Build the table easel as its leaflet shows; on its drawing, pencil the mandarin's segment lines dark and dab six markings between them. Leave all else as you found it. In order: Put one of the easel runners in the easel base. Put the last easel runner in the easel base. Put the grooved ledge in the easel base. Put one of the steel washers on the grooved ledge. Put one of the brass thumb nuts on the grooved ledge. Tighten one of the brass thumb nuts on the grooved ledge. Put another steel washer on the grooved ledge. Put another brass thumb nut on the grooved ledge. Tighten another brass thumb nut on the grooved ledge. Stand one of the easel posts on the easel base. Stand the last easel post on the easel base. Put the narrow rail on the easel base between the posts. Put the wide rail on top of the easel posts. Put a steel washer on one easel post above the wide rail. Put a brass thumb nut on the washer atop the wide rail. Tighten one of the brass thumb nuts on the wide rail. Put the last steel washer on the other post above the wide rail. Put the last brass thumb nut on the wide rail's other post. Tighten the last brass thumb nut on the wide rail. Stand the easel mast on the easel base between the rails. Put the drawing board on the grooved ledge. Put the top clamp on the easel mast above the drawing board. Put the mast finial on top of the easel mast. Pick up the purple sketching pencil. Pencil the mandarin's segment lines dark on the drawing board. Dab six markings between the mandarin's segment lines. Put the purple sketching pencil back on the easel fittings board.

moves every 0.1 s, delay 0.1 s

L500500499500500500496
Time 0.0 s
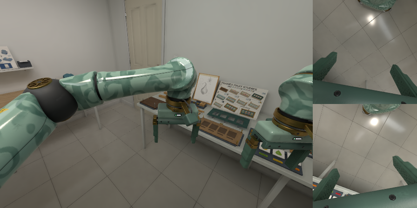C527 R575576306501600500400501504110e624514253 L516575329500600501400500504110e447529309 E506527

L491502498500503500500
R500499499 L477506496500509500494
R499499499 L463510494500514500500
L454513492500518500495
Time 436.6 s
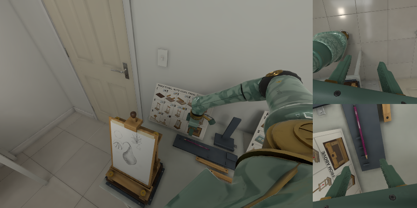C542 R554658365500600501457501410060e593553329 L372602239500600500429500571054e378550166 E465542

done
